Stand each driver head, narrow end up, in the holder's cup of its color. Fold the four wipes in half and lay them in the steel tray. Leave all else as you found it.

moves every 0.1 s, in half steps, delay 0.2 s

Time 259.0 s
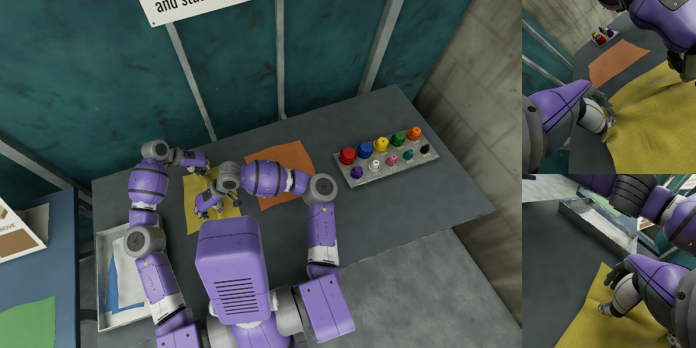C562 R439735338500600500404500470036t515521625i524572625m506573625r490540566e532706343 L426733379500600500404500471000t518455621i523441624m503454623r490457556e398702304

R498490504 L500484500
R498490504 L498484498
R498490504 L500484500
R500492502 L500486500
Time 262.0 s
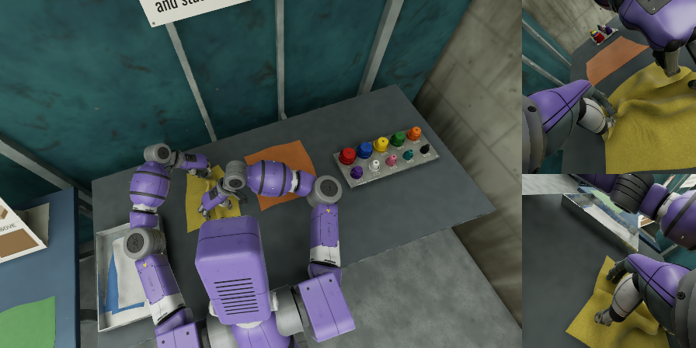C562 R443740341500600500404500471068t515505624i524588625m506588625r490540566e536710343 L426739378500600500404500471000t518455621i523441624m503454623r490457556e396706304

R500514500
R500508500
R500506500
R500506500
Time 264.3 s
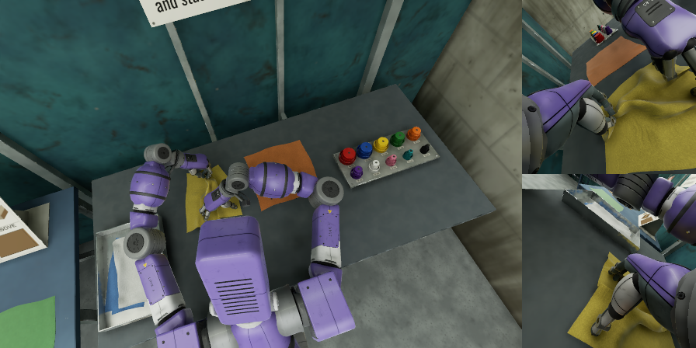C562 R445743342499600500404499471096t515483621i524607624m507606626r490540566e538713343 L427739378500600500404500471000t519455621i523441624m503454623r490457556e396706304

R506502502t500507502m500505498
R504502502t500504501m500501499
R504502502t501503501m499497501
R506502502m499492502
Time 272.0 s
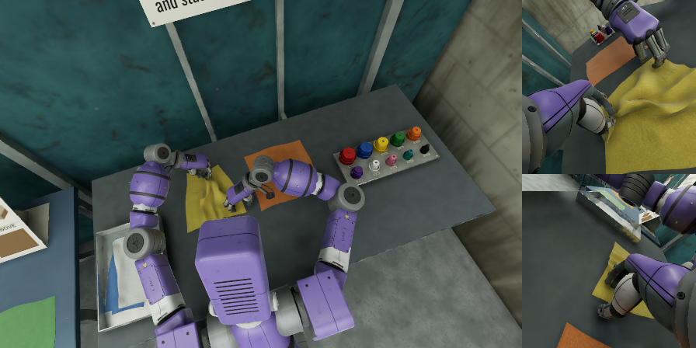C562 R464743347500600500404500471043t515518625i524576625m506576625r490540566e554715338 L426739378500600500404500471000t519455621i523441624m503454623r490457556e396706304

R496482498i500499500
R490478497i500502501
R482482495i500503501
R476490494
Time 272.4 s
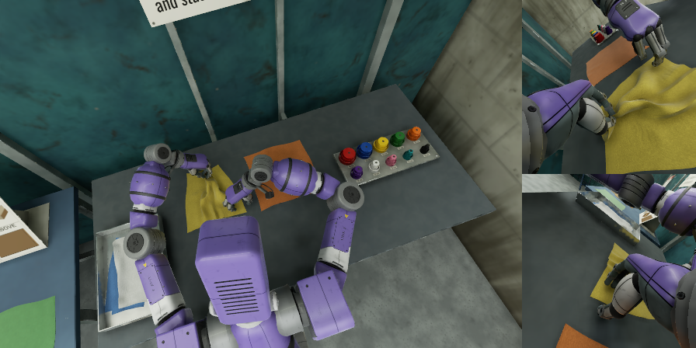C562 R463740347501600500404501471043t515517625i523574625m506576625r490540566e553714339 L426739378500600500404500471000t519455621i523441624m503454623r490457556e396706304

R472496494
R470498494
R469498492
R471498492
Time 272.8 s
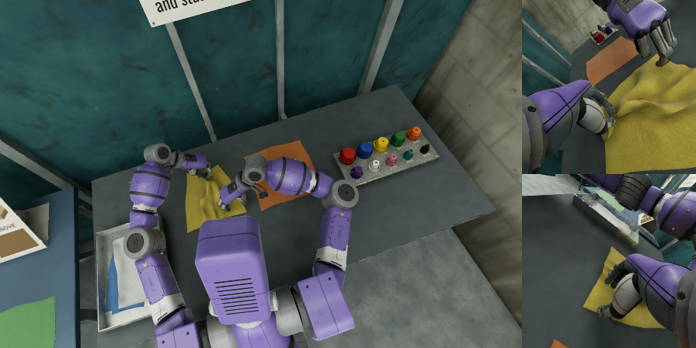C562 R457739346501600500404501471045t515517625i523577626m506576625r490540566e548713341 L426739378500600500404500471000t519455621i523441624m503454623r490457556e396706304

R472498494
R470500494
R470500494
R469500492e476490504
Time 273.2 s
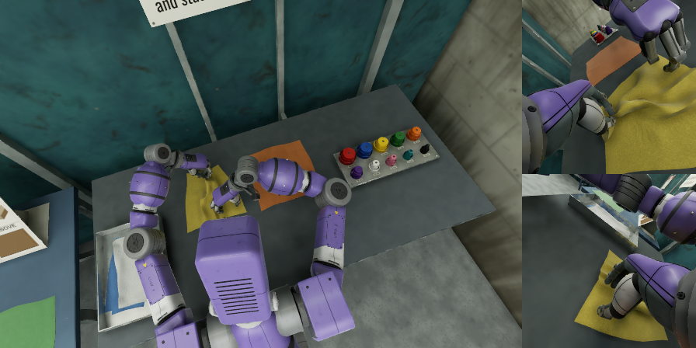C562 R451738344501600500404501471045t515517625i523577626m506576625r490540566e542712342 L426739378500600500404500471000t519455621i523441624m503454623r490457556e396706304

R472498494500500500500
R471498492
R472502494
R472502494
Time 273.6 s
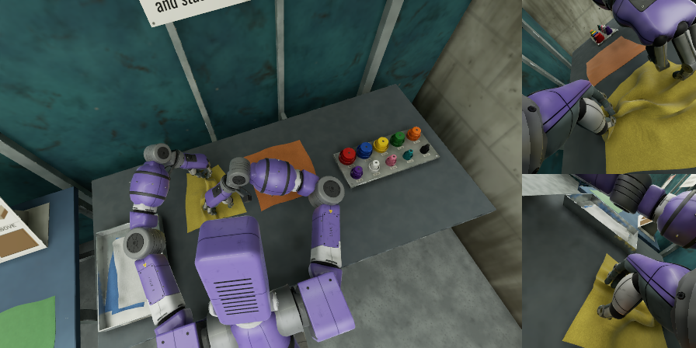C562 R445738343501600500404501470045t515517625i523577626m506576625r490540566e537711343 L426739378500600500404500471000t519455621i523441624m503454623r490457556e396706304

R476510496
R482518495
R490520497
R496516498
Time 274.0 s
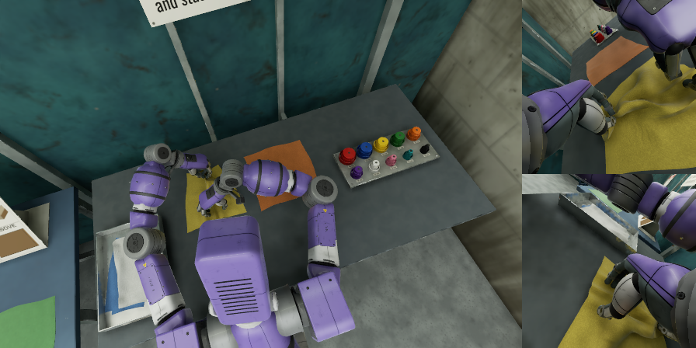C562 R440740342501600500404501471045t515517625i523577626m506576625r490540566e532711343 L426739378500600500404500471000t519455621i523441624m503454623r490457556e396706304

hold
R500504500
hold
hold
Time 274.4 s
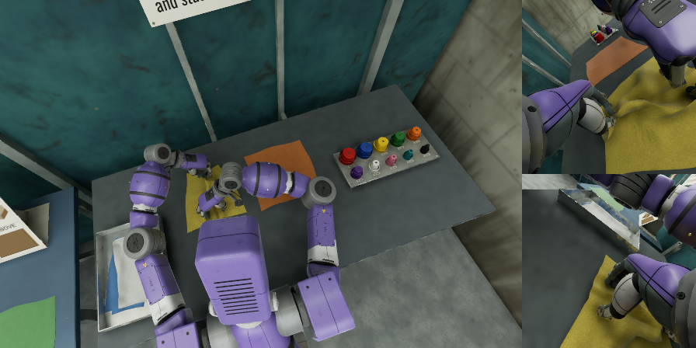C562 R440742342501600500404501471045t515517625i523577626m506576625r490540566e532713343 L426739378500600500404500471000t519455621i523441624m503454623r490457556e396706304

hold
R500502500
R500506500
R500508500
R500508500
R500510500i501500500
hold
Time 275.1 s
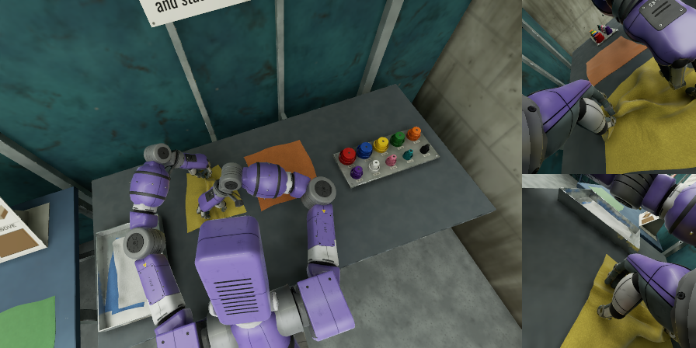C562 R440743341501600500404501471045t515517625i523577626m506576625r490540566e532713343 L426739378500600500404500471000t519455621i523441624m503454623r490457556e396706304

Ri501501500
R500508500
Rt500501500
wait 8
Rt500506500i500495500m500496501
hold
Rm500496500
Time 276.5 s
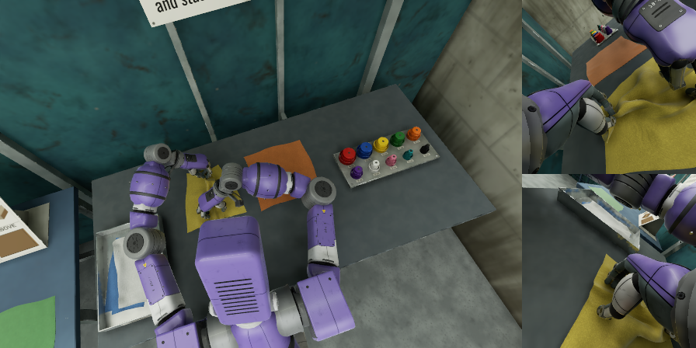C562 R439743342500600500404500471044t515516625i524576625m506576625r490540566e532713343 L426739378500600500404500471000t519455621i523441624m503454623r490457556e396706304

R502508500t500506500i500494500m500494500
Rt500506500
Ri500494500m500495500
Rt500506500i500499500m500494500
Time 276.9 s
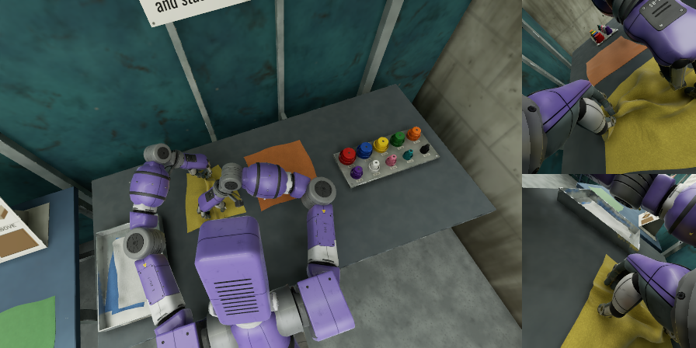C562 R439743341500600500404500471036t515521625i524574626m506571626r490540566e532713343 L426739378500600500404500471000t519455621i523441624m503454623r490457556e396706304

Rt500507499i500499499
Rm500495500
Rt500507499m500494499
Rt500502500m500494500
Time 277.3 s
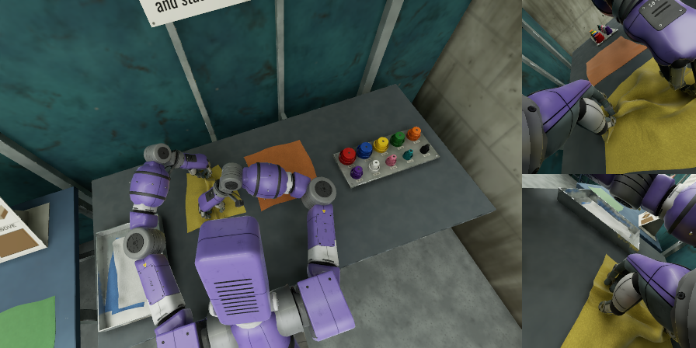C562 R440743341500600500404500471030t515525625i524574625m506565626r490540566e532713343 L426739378500600500404500471000t519455621i523441624m503454623r490457556e396706304

Rt500502499m500499499
R500506500t501511497i500495499m500497498r500500498
Rt502520494i499490498m500493496r500500497
R500508500t502524493i499488498m500490496
